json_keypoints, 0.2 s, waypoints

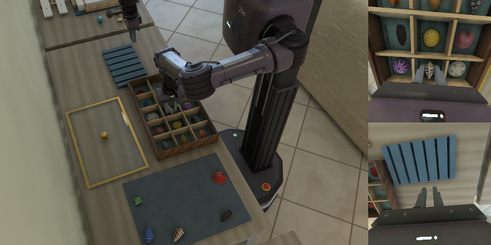R 410 -423 132, 0 0 -100, 0 -100 0, 16. L 372 -38 34, 0 1 -100, 100 -2 0, 25. Base. Camera 687 898 1198, -23 -57 -79, -93 37 0
{"right": {"points": [409.5, -423.7, 251.8, 409.7, -405.4, 131.9, 409.7, -441.4, 131.8]}, "left": {"points": [371.8, -38.9, 154.2, 394.4, -38.8, 34.3, 349.7, -37.8, 34.2]}, "base": [0.0, 0.0, 0.000]}

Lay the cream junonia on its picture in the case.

{"right": {"points": [409.5, -423.5, 251.9, 409.7, -405.2, 132.0, 409.6, -441.2, 131.9]}, "left": {"points": [371.2, -38.1, 144.5, 392.3, -38.1, 24.6, 350.8, -37.2, 24.5]}, "base": [0.0, 0.1, 0.000]}
